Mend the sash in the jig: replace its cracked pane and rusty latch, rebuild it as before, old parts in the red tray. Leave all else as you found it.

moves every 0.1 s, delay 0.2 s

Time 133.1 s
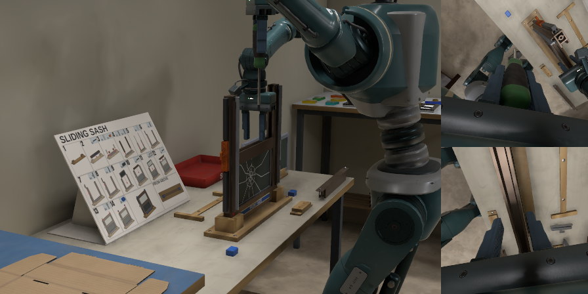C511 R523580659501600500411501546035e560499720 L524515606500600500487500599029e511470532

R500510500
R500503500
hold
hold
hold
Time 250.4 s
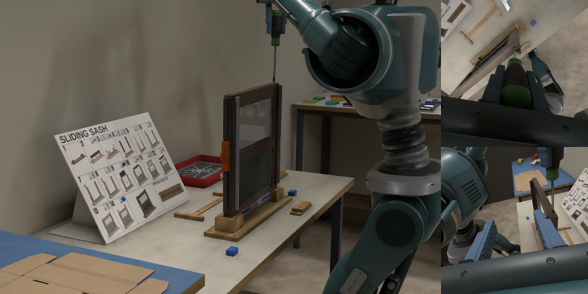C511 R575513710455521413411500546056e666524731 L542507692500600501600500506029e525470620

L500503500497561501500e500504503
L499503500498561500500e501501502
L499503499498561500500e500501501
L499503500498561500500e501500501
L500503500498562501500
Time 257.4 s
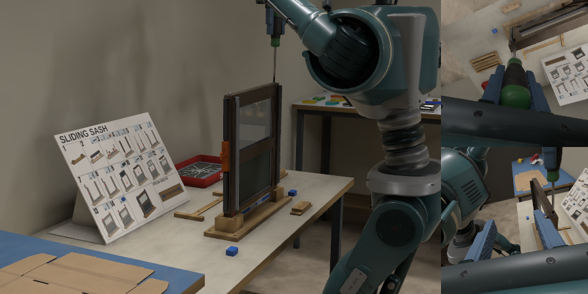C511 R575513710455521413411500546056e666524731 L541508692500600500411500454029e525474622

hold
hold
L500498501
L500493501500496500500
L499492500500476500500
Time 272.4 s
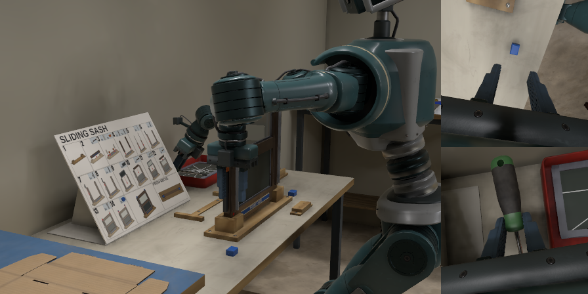C511 R463619726450584521539500592025e561549720 L507601591500600500588500453040e507533517

R500520500e501521501 L500520500e501523499
R500515500e501518502 L500515500e501520499
R500507500 L500507500e500511500
hold
hold
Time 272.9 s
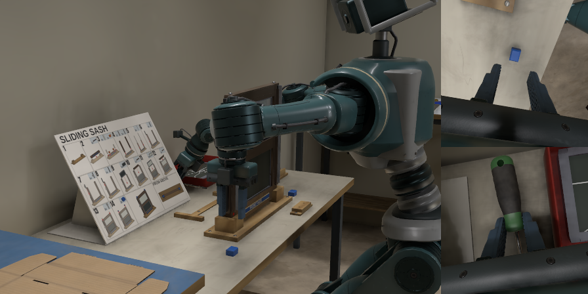C511 R463629726450584521539500592025e561559721 L507611591500600500588500453040e507543517

R500501500
hold
hold
R500504499
R501508498500499500519
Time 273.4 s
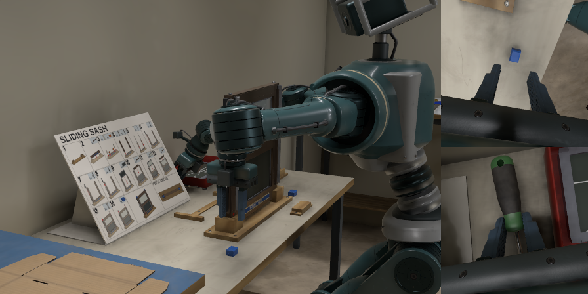C511 R463629726450584521539500592025e561560721 L507611591500600500588500453040e507544517

R501508498
hold
R500501500
hold
hold
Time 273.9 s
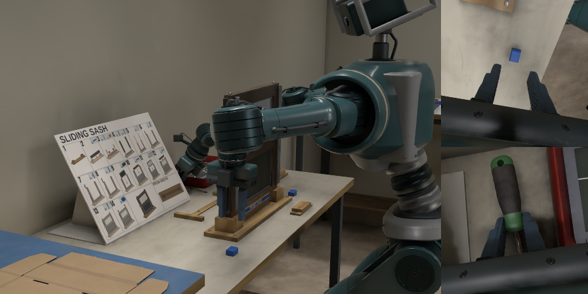C511 R463632726450584521538500592025e561561720 L507611591500600500588500453040e507544517

hold
hold
hold
hold
hold
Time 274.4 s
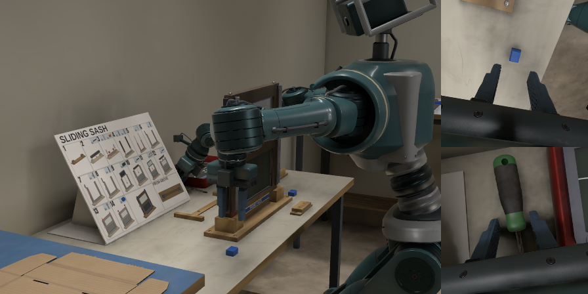C511 R463632726450584520538500592044e561561720 L507611591500600500588500453040e507544517

hold
R500499500 L500499500
R500495500 L500495500
R500489500e500489501 L500489500e500489500
R500482500e500482500 L501482499e500481500
R500475500e500477500 L501476500e500476500
R500473500e501475501 L500473500e500476500
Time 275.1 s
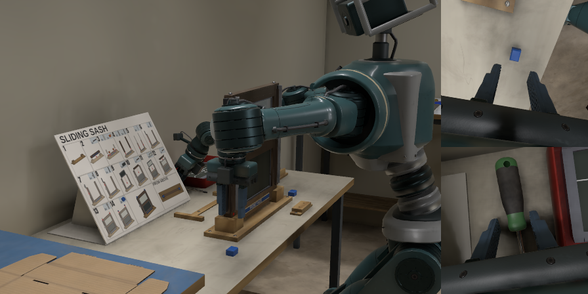C511 R463630726450584520538500592044e561559721 L507610591500600500588500453040e508543517

R500476501e500476501 L500476500e500477500
R500481501e500480500 L500480500e500480500
R500482500e500481500 L500482500e500481500
R500482500e500482500 L500482500e500482500
R500482500e500482500 L500482500e500482500
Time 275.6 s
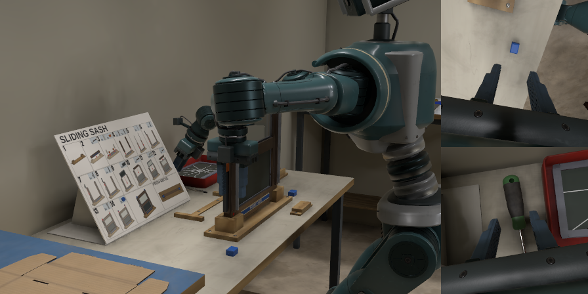C511 R463617726450584521538500592044e561547721 L508596591500600500588500453040e508531517

R500482500e500482500 L500482500e500482500
R500483500e500483500 L500483500e500482500
R500483500e500483500 L500484500e500483500
R500483500e500483500 L500483500e500483500
R500483500e500483500 L500483500e500483500
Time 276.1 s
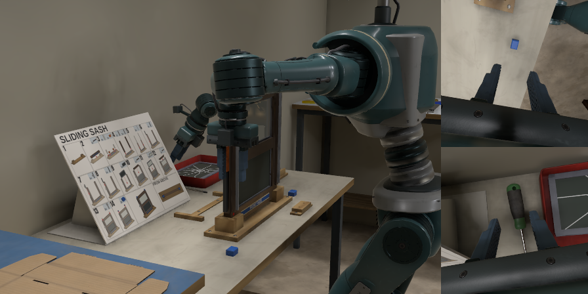C511 R463607726450584520538500592044e561538721 L508587591500600500588500453040e508521517

R500484500e500484499 L500484500e500483500
R500488500e499485498 L500488500e499483501
R500494500e499491498
hold
L500500500
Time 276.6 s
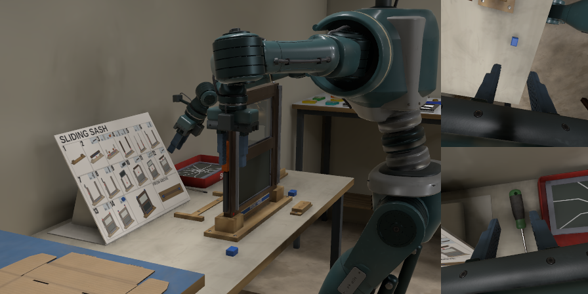C511 R463599726450584520538500592044e561529721 L508578591500600500588500453040e508512517

hold
hold
R516497505500500500496
R533495510
R549492516
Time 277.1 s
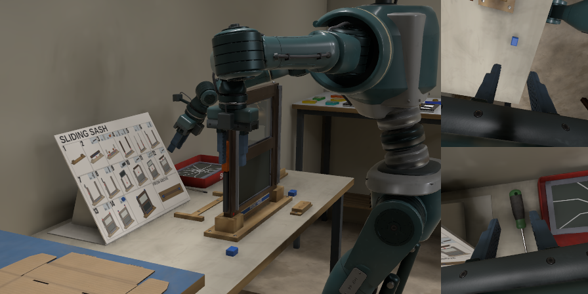C511 R463599726450584520538500592044e561528720 L507578591500600500588500453040e507511517

R557490516
R562490516501499499500e555483536
R564491514502495496500e553482529
R565492510504488492500
R567494504506481487500 L500502500
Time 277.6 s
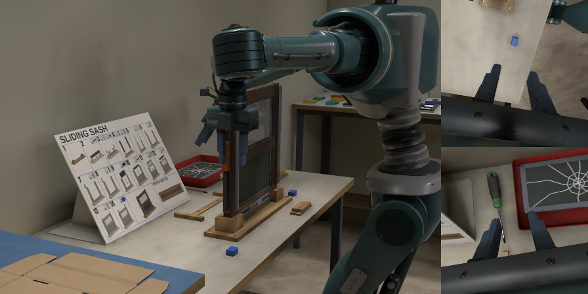C511 R487595733450584521538499593040e583522739 L507578591500600500588500453040e508511517

R567497496508472482500 L500510500
R565499490509464479500 L500520500
R561501485508458477500 L500526499
R558502483507455477500e522486502 L500527499
R556503481504453478500 L500527499
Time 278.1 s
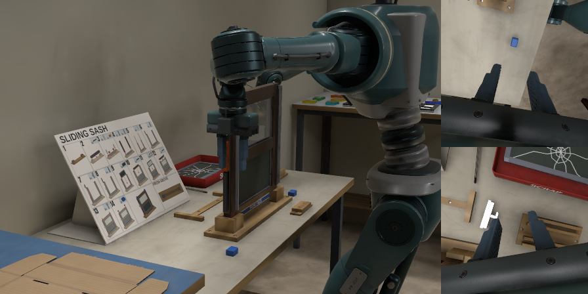C511 R521592734463592515497483598040e608514747 L508582591500600500588500453040e507512518

R554506480501454479500 L500528500
R549520476498458482500 L500528500
R541533473497465486500 L500527500
R528544473498478491500 L500527499
R514546476499490496500e480522498 L500527499
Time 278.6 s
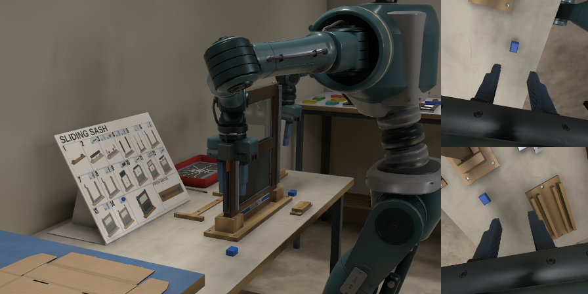C511 R547594725489599504427489568040e617511748 L508596591500600500589500453040e505516521

R506539482e482523497 L500527500
R502527488 L500526500
R500513494500500500500 L500524500
R500504498 L500521499
L500513499
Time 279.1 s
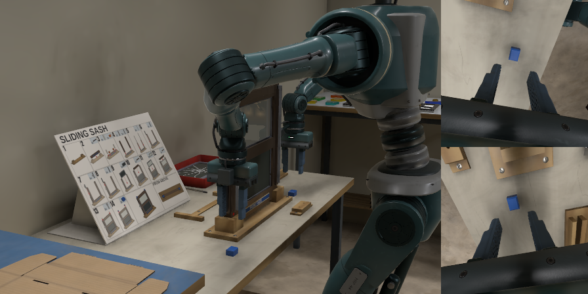C511 R557616712500600500411500546040e610520747 L507611591500600500589500454040e502522524

L500504500
hold
hold
hold
R500512500500500500492 L500513500500500500492
R500524500 L500525500e494508513
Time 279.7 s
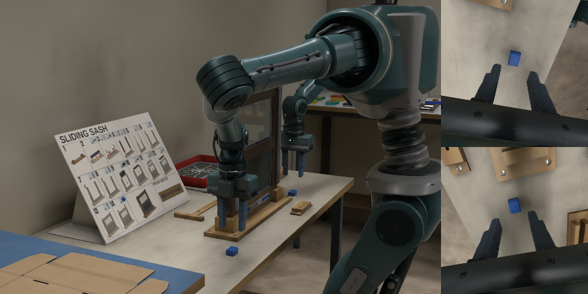C511 R557617712500600500411500545040e609521747 L507617591500600500589500454040e502525526

R500528500 L500530500e494511514
R499524500 L499526501500501501500
R500520500 L501521500
R500515500 L501516500
R500508500 L500509500
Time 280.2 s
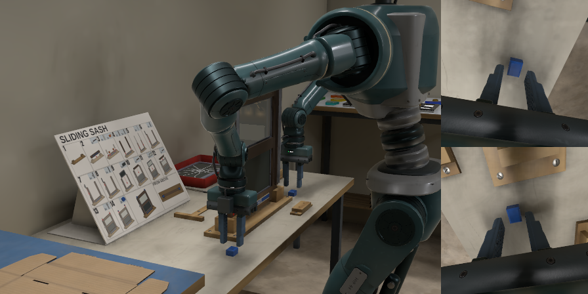C511 R557627712500600500411500546032e605526746 L507628591500600500589500453032e500529531

R500503500
hold
R500500500500500500468 L500499500500500500468
hold
L500500500
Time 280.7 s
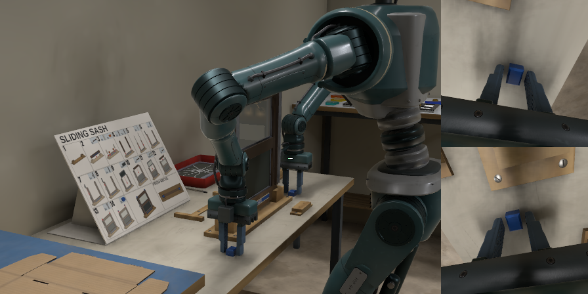C511 R557632712500600500411500546032e604528745 L507632591500600500588500453032e499531532

hold
hold
hold
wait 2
R500482500 L500484500
R500464500 L500466501
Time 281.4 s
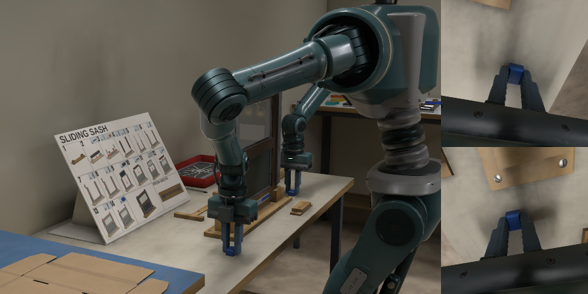C511 R557632712500600500411500546019e604528745 L507632591500600500588500453019e499531532

R500447500e517473506 L500449501500499500500
R500438499e521470506 L501441501
R499434499e520471504 L500436502
R499434498 L501436503
R498433498 L501435504
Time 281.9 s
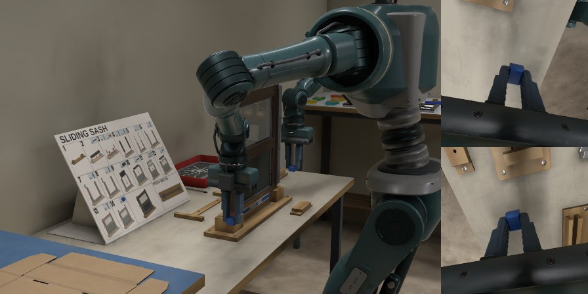C511 R557608712499600500411499546019e611518747 L508610592499600500589501454019e502523525

R499433498 L501435503
R499433498 L501435503500500499500
R498433498e507477498 L501435503e505478495
R498433498500501499500e503476497 L501435503e502477500
R498433498e500477497 L500435503e501477503
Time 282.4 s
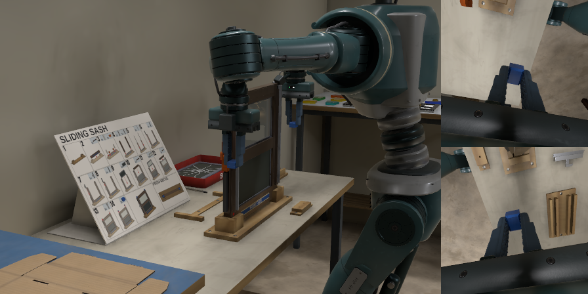C511 R557573710499600500411499545019e620507748 L508576593500600500588501453019e506512518

R498433498e498477496 L500435504
R496434496e493475495 L501435505500499499500
R489439489e482472493 L501436509
R480447480 L500440517
R470466471 L498456535
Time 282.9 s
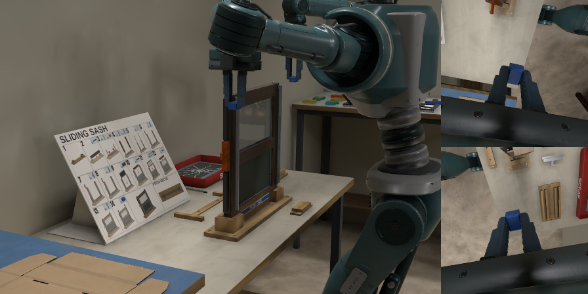C511 R555538708500600500411500546019e621494746 L509542594500600500589500454019e507500520

R466485466500500500500 L496474551500500500500
R470498470 L496491559
R478502479e474489489 L497501557
R489502488 L498505545
L498504531
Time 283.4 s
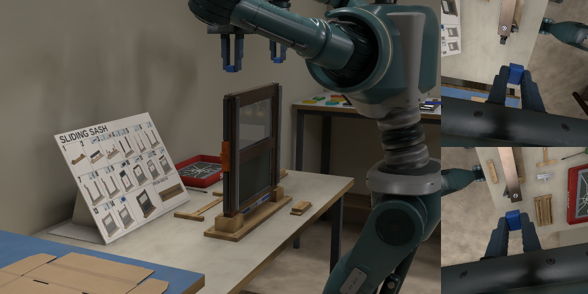C511 R541526694501600500411500545019e601482740 L508526616501600499588499453019e498487541

L498502516
L499501506
L500500501500500501500
L500500500
R500502501 L500502500
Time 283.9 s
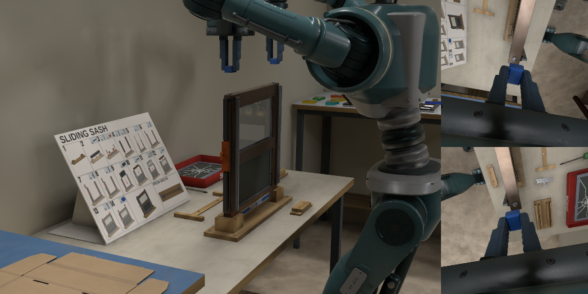C511 R540526692500600500411500546019e598480738 L507527627500600500589500453019e494485554

R499511501 L500512500e500502498
R499521500 L500522499
R499525500 L499525499
R500523500 L500523499
R500518500 L500518500
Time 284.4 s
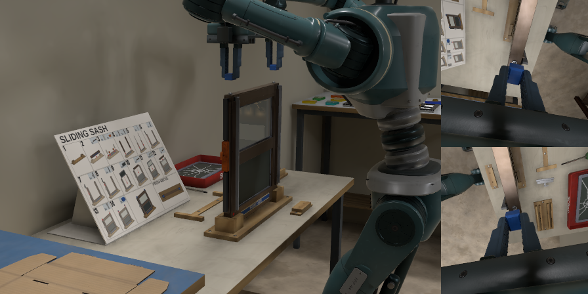C511 R539530692500600500411500546019e598483739 L507532627500600500588500453019e494486554

R500513500 L500513500
R500511500 L500511500
R500511500 L500510500
R500510500 L500511500
R500513500 L500515500
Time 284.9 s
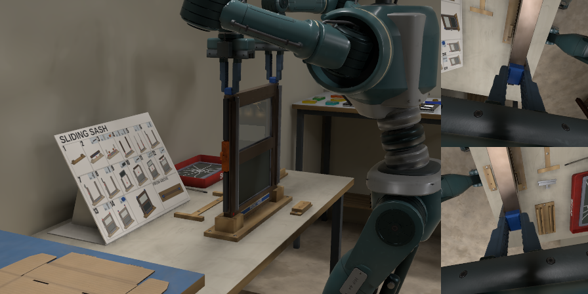C511 R539540692500600500411500546019e597486740 L507541627499600500589501454019e493490553

R500514501
R500513501
R500509501 L499510500
R500505501e500498499 L499506500
R499501501 L499503500
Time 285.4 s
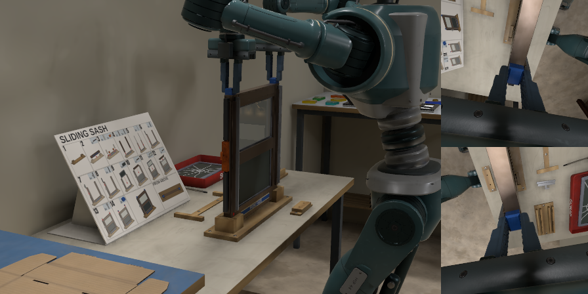C511 R539540692499600500411499546019e597487740 L507541627499600501589502454019e492490553

R500498501 L499500500
L500499500
hold
hold
R501499500501500500515 L500500499500500500515
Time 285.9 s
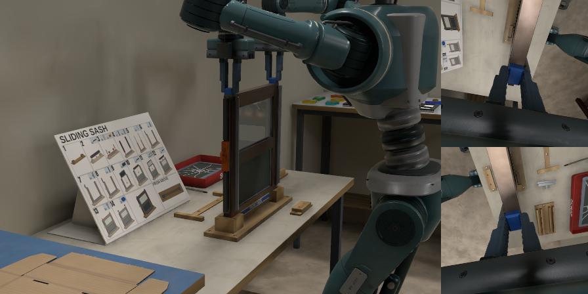C511 R539540692500600500411500546019e597486740 L507541627500600500588500453019e493490553

L500501500
L500501500
R500498500 L500498500
R500487500 L500485500e503490500
R502473501 L500472500500497499500
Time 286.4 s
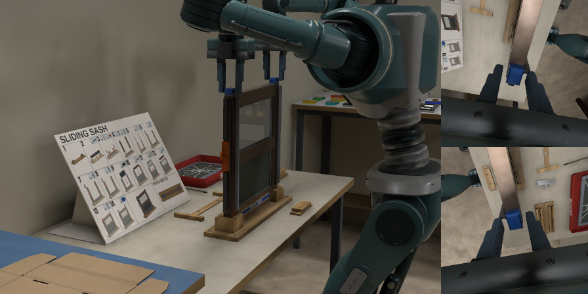C511 R539540692499600500411499546034e597486740 L507541627500600500588500453034e492490553

R512463505 L499470498503486497500
R525461510 L498478495507473495500
R540472515 L496490492509461492500
R551485519500500499500 L496500491510455489500e509508466
R552493520 L495505491509453487500e510511465
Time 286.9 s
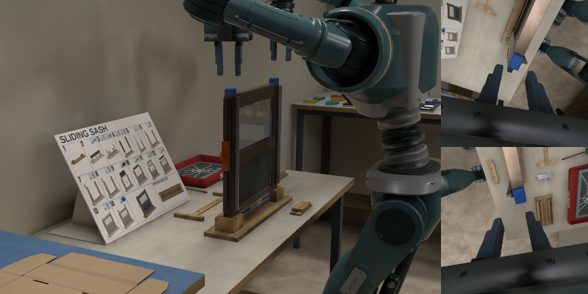C511 R546524695499600500411499546034e603482740 L506530625504600507598498478034e495486550

R548494518 L495506491508453485500e511513466
R537496513 L495506490506453482500e512514467
R525497509 L495505490506454479500
R512499505 L495505491505455477500
R504500502 L495505491503457475500
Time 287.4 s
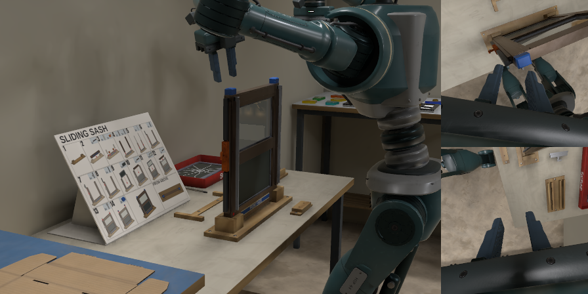C511 R569520703499600500411499546034e627490744 L504532621514595528582473550034e500492532

L495505490502458473500
L495504490501459472500
L495504490500460470500
L495504490499461468500
L494504490498463466500
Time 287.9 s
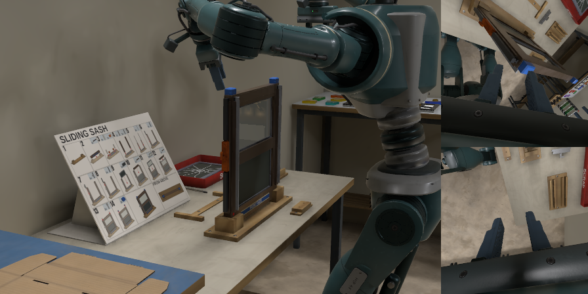C511 R572520704500600500411500546034e630491744 L501534616527582551497448585034e508501518

L495503490497465464500
L495503491497469464500
L495503491496473467500
L496502493497480474500
L498502496498487482500
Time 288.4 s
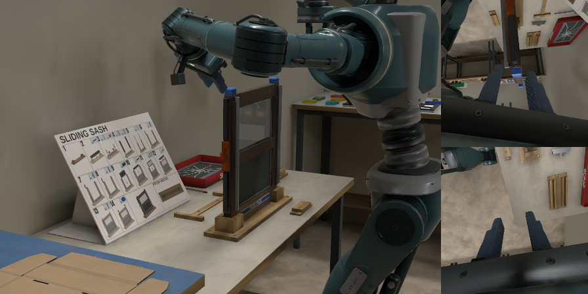C511 R572520704500600500411500546034e630491744 L498535610536564568423479560034e516508509

L499501498499493491500
hold
hold
hold
L506508511500501500495
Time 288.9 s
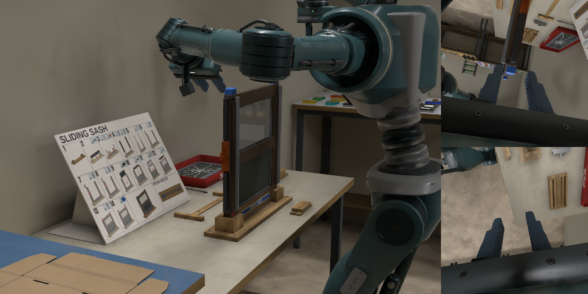C511 R572520704500600500411500546034e630491744 L497536609538557573411500546034e519510507

L512516521e490495509
L514519526
L513517524500500501495
L511515518
L507511512500500500500
